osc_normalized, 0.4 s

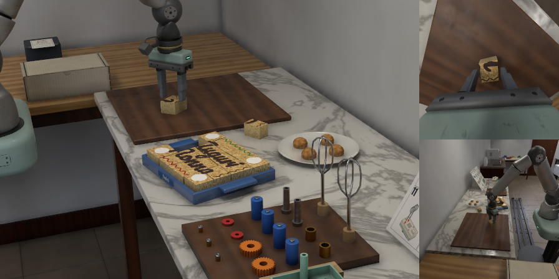R 506 96 860, 0 0 -100, -61 79 0, 51. Base. Camera 112 -1575 1441, 26 89 -38, 95 -30 -5

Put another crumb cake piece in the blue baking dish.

[-0.002, -0.002, -0.033, 0.000, 0.000, 0.000, 0.07, 0.000, 0.000, 0.000]
